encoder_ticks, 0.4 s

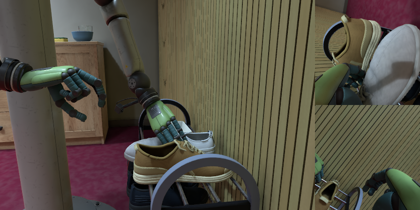R joints -12 39 -63 81 74 50 -39, 288 -184 609, 58 17 -80, 77 22 60, 37, tips 15 21 124, 23 72 125, 7 73 125, -10 40 66, -21 39 59. L joints 23 -6 -93 10 -107 -16 116, 430 55 442, 50 28 -82, -30 94 14, 73, tips 15 -3 124, 21 -93 125, 4 -90 126, -13 -90 122, -28 -91 109. Camera 536 -641 727, -21 95 -22, 98 21 -2
1914,2493,1336,2972,2893,2615,1609,37,15,21,124,23,72,125,7,73,125,-10,40,66,-21,39,59,2314,1983,992,2158,829,1871,3371,73,15,-3,124,21,-93,125,4,-90,126,-13,-90,122,-28,-91,109

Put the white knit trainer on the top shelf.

1914,2493,1336,2972,2893,2614,1609,37,15,21,124,23,72,125,7,73,125,-10,41,65,-21,39,59,2325,1999,897,2196,988,1862,3305,70,15,-4,124,21,-90,125,4,-90,126,-13,-90,122,-27,-91,109
